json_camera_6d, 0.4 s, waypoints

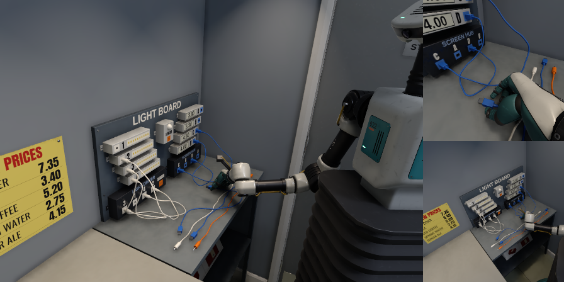R 9 213 1304, -63 68 39, 20 -34 92, 11, tips 15 29 124, 16 66 126, 7 43 74, -10 40 66, -22 39 59. Base. Camera 701, 6 -92 -38
{"arm": {"position": [0.009, 0.213, 1.304], "rotation": [-0.753, -0.653, -0.082, 0.197, -0.342, 0.919], "gripper": 0.011, "thumb": [0.015, 0.029, 0.124], "index": [0.016, 0.066, 0.126], "middle": [0.007, 0.043, 0.074], "ring": [-0.010, 0.040, 0.066], "little": [-0.022, 0.039, 0.059]}, "base": [0.000, 0.000, 0.000]}

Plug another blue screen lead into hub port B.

{"arm": {"position": [0.009, 0.216, 1.304], "rotation": [-0.754, -0.652, -0.076, 0.199, -0.337, 0.920], "gripper": 0.001, "thumb": [0.014, 0.035, 0.124], "index": [0.016, 0.057, 0.126], "middle": [0.007, 0.043, 0.074], "ring": [-0.010, 0.040, 0.066], "little": [-0.022, 0.039, 0.060]}, "base": [0.000, 0.000, 0.000]}
